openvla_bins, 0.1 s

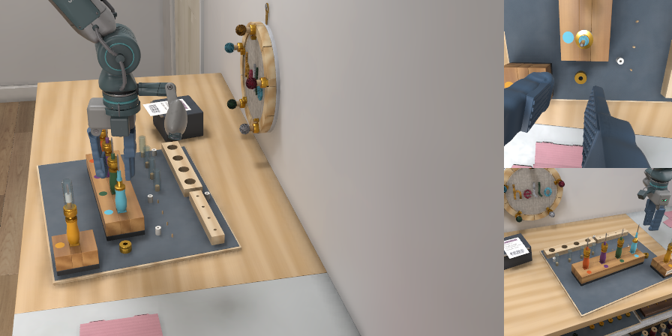R -245 7 1240, -4 86 50, 100 0 9, 34. Base. Camera 822, 4 -86 -51

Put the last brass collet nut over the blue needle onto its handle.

129 141 132 130 107 116 96 128 128 128
